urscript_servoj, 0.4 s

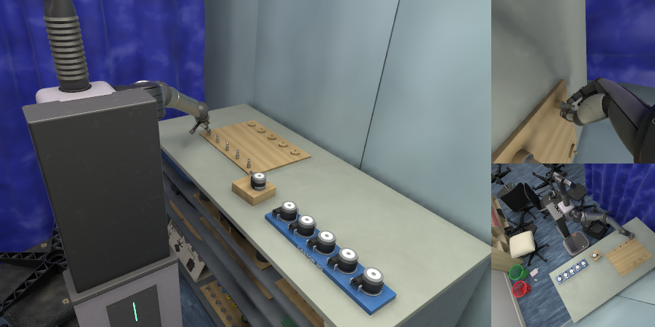R joints 77 24 -51 43 -47 25 54, 534 -603 40, 0 -57 -82, 100 0 0, 5, tips 13 26 104, 13 52 106, 5 37 63, -8 34 55. Torso joints 799. Base. Camera -814 129 763, 70 -50 -51, -56 -83 4
servoj([1.3400, 0.4108, -0.8931, 0.7468, -0.8286, 0.4322, 0.9420])
rq_move(238)
set_thumb([0.013, 0.026, 0.104])
set_index([0.013, 0.052, 0.106])
set_middle([0.005, 0.037, 0.063])
set_ring([-0.008, 0.034, 0.055])
set_torso([0.799])
set_base([0.000, 0.000, 0.0000])

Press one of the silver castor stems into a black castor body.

servoj([1.3397, 0.4115, -0.8931, 0.7450, -0.8315, 0.4319, 0.9443])
rq_move(254)
set_thumb([0.013, 0.031, 0.104])
set_index([0.014, 0.045, 0.106])
set_ring([-0.008, 0.034, 0.056])
set_base([0.000, 0.000, 0.0001])
